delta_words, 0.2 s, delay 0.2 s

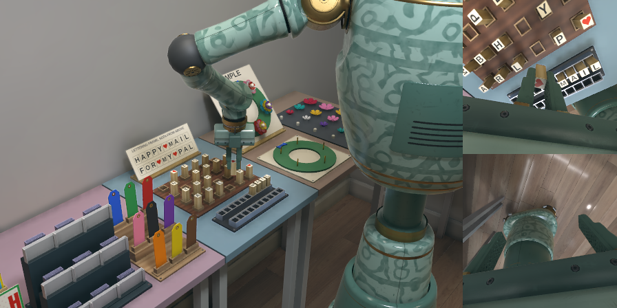R 634 838 1532, 0 100 0, 99 0 -10, 110. L 15 825 1419, -1 100 1, 100 1 3, 15. Base. Camera 924, 0 49 87, 100 -1 0

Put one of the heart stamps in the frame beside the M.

R right 0 L right 36 down 3 near 39 cw 36 close 15
